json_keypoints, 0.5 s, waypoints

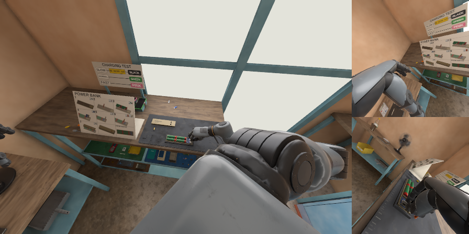R 311 -414 896, 29 10 -95, 76 58 29, 0, tips 16 40 123, 24 53 125, 6 54 124, -13 42 57. L 538 176 1288, 0 0 -100, -100 0 0, 96, tips 17 13 122, 29 -106 123, 6 -107 125, -18 -107 121. Base. Head -44 49. Camera 106 -55 1580, 47 -46 -75, -70 -72 0
{"right": {"points": [276.7, -426.2, 1009.9, 303.6, -420.1, 892.6, 318.8, -408.5, 898.4], "thumb": [16.4, 40.1, 123.1], "index": [24.0, 53.2, 124.9], "middle": [5.6, 54.0, 123.9], "ring": [-13.5, 42.0, 57.1]}, "left": {"points": [537.8, 175.8, 1408.4, 479.8, 175.8, 1288.5, 595.8, 175.8, 1288.4], "thumb": [16.9, 12.7, 122.0], "index": [29.1, -106.0, 123.5], "middle": [5.6, -106.9, 124.6], "ring": [-18.0, -107.0, 121.0]}, "base": [0.0, 0.0, 0.000], "head": [-0.774, 0.854]}

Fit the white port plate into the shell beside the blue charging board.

{"right": {"points": [274.2, -426.9, 1007.0, 302.4, -420.8, 890.1, 316.8, -408.3, 895.9], "thumb": [19.5, 58.4, 116.3], "index": [23.1, 41.6, 120.0], "middle": [5.6, 46.8, 120.1], "ring": [-13.2, 41.2, 57.6]}, "left": {"points": [538.0, 176.2, 1408.4, 479.9, 176.1, 1288.4, 595.9, 176.1, 1288.4]}, "base": [-0.2, -0.1, -0.001]}
